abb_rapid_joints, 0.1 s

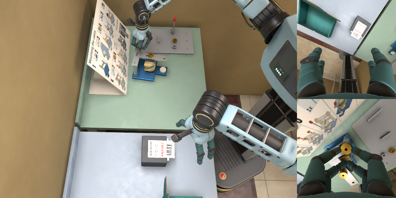R joints -49 113 8 77 -60 54 -34, 422 -560 144, 0 0 -100, -92 -39 0, 21, tips 18 -19 130, 19 18 131, -19 6 127, -19 -6 127. L joints 109 13 -94 70 -73 97 -33, 519 32 386, 0 0 -100, 0 -100 0, 112, tips 19 66 131, 19 -66 131, -19 -66 131, -19 66 131. Torso joints 851. Camera 774 197 1139, -22 -42 -88, -90 43 2
T_ROB_R: MoveAbsJ [-49.1,113.2,8.5,76.6,-60.0,54.4,-34.1], vmax, fine, tool0;
T_ROB_R: g_MoveTo 20.8;
T_ROB_R: Set_thumb [18.3,-18.9,130.5];
T_ROB_R: Set_index [18.6,18.1,130.8];
T_ROB_R: Set_middle [-18.6,6.4,126.7];
T_ROB_R: Set_ring [-18.6,-6.3,126.8];
T_ROB_L: MoveAbsJ [108.6,13.3,-93.9,70.0,-73.2,96.5,-33.0], vmax, fine, tool0;
T_ROB_L: g_MoveTo 111.7;
T_ROB_L: Set_thumb [18.6,66.1,131.0];
T_ROB_L: Set_index [18.6,-66.1,131.0];
T_ROB_L: Set_middle [-18.6,-66.1,131.0];
T_ROB_L: Set_ring [-18.6,66.1,131.0];
Set_torso [851.3];

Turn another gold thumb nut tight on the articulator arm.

T_ROB_R: MoveAbsJ [-52.2,118.0,6.9,73.7,-52.5,52.3,-3.2], vmax, fine, tool0;
T_ROB_R: g_MoveTo 5.9;
T_ROB_R: Set_thumb [18.4,-8.1,126.7];
T_ROB_R: Set_index [18.6,2.0,124.8];
T_ROB_R: Set_middle [-18.6,2.2,124.9];
T_ROB_R: Set_ring [-18.6,-2.1,125.0];
T_ROB_L: MoveAbsJ [108.6,13.3,-93.9,70.0,-73.2,96.5,-32.9], vmax, fine, tool0;
